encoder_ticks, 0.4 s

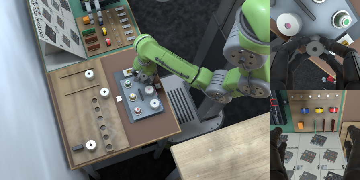R joints 22 -32 86 62 113 156 1, 415 -331 208, 0 0 -100, 0 100 0, 126, tips 18 -74 147, 18 74 147, -18 74 147, -18 -74 147. L joints -45 -30 43 93 129 136 -51, 287 -11 67, 0 1 -100, 70 -72 -1, 17, tips 19 16 146, 18 -17 146, -18 -16 146, -18 16 146. Torso joints 784. Base. Camera 513 488 1261, -13 -35 -93, -94 33 1
2293,1684,3028,2754,3330,3825,2062,126,18,-74,147,18,74,147,-18,74,147,-18,-74,147,1533,1712,2535,3105,3517,3590,1463,17,19,16,146,18,-17,146,-18,-16,146,-18,16,146,784,0,0,2048

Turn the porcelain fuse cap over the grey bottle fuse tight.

2293,1684,3027,2754,3330,3825,2062,126,18,-74,147,18,74,147,-18,74,147,-18,-74,147,1532,1671,2607,3054,3538,3556,1006,2,18,8,143,18,-5,141,-18,-3,141,-18,5,142,784,0,0,2048
